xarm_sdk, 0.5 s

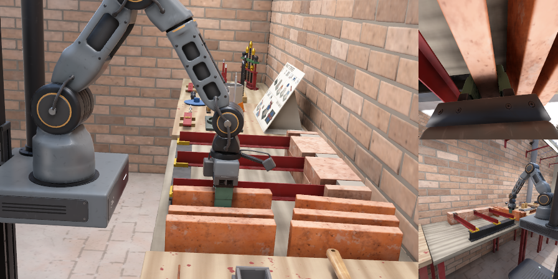R 430 -25 868, -1 0 -100, 7 -100 0, 32. Base. Camera 376 -1087 1298, 1 96 -26, 100 0 6
arm.set_servo_cartesian([430.2, -25.3, 868.0, -179.9, 0.5, 3.9])
arm.set_gripper_position(289)
base.move(0.0, 0.0, 0.0)

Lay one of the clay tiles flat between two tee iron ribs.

arm.set_servo_cartesian([435.3, -18.7, 984.6, -181.2, -0.3, 5.9])
arm.set_gripper_position(0)
